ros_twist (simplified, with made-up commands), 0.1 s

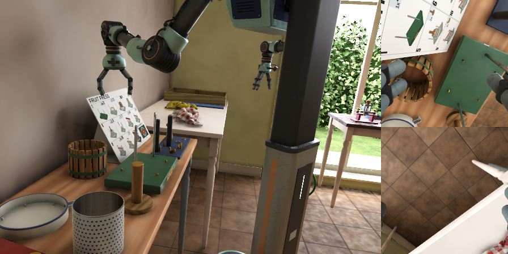R 424 -591 1067, 0 0 -100, 0 100 0, 126, tips 0 -75 146, 12 74 147, -12 74 147. L 500 349 1060, -3 -4 -100, -53 -85 5, 90, tips 0 57 146, 12 -51 147, -12 -51 147. Base. Camera -544 894 1228, 71 -66 -25, -67 -74 7

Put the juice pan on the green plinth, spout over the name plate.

right_twist: {linear: {x: 0.000, y: 0.000, z: 0.000}, angular: {x: 0.00, y: 0.00, z: 0.00}}
right_gripper: {position: 0.126}
right_thumb: {thumb_x: 0.000, thumb_y: 0.000, thumb_z: 0.000}
right_index: {index_x: 0.000, index_y: 0.000, index_z: 0.000}
right_middle: {middle_x: 0.000, middle_y: 0.000, middle_z: 0.000}
left_twist: {linear: {x: -0.120, y: 0.130, z: -0.036}, angular: {x: -0.17, y: 0.10, z: -1.18}}
left_gripper: {position: 0.075}
left_thumb: {thumb_x: 0.000, thumb_y: -0.025, thumb_z: 0.000}
left_index: {index_x: 0.000, index_y: 0.030, index_z: 0.000}
left_middle: {middle_x: 0.000, middle_y: 0.030, middle_z: 0.000}
cmd_vel: {linear: {x: 0.000, y: 0.000}, angular: {z: 0.00}}
